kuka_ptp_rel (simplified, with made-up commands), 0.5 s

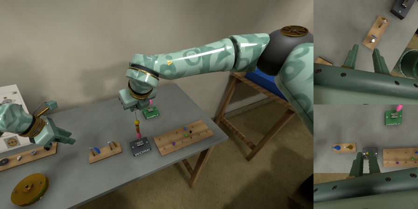R joints 106 22 -104 103 -128 78 45, 509 -24 1119, 42 16 -89, 35 -94 0, 14. L joints 52 52 -52 97 -127 84 -50, 513 245 1006, 23 -40 -89, -86 -50 0, 35. Torso joints 418. Base. Camera 123 -19 1463, 73 -17 -66, -22 -97 0

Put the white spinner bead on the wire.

R: PTP_REL {A1 -1.34, A2 -0.13, A3 -0.63, A4 -0.02, A5 -1.40, A6 -0.84, A7 1.00}
R: GRIP(8.7)
